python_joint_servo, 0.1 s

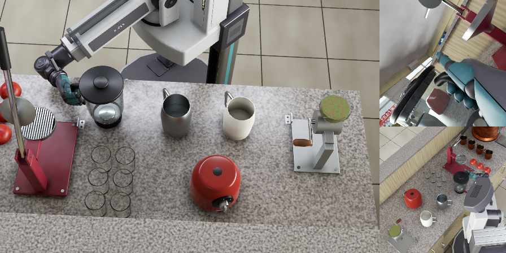R joints 7 75 19 100 -101 -10, 493 155 1022, -61 76 21, 79 61 9, 0, tips 66 95 80, 21 35 72, 5 31 70, -11 28 65, -27 34 67. Torso joints 586. Camera 903 1033 2501, -34 -33 -88, -73 68 3
arm.servo_j([0.130, 1.307, 0.019, 1.749, -1.765, -0.172])
arm.gripper.move(0.000)
arm.move_thumb(0.066, 0.095, 0.080)
arm.move_index(0.021, 0.035, 0.072)
arm.move_middle(0.005, 0.031, 0.070)
arm.move_ring(-0.011, 0.028, 0.065)
arm.move_little(-0.027, 0.034, 0.067)
torso.move(0.586)

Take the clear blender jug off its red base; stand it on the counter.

arm.servo_j([0.131, 1.303, 0.021, 1.748, -1.767, -0.168])
arm.move_thumb(0.064, 0.095, 0.080)
arm.move_index(0.021, 0.048, 0.090)
arm.move_middle(0.005, 0.045, 0.091)
arm.move_ring(-0.011, 0.041, 0.086)
arm.move_little(-0.027, 0.039, 0.076)
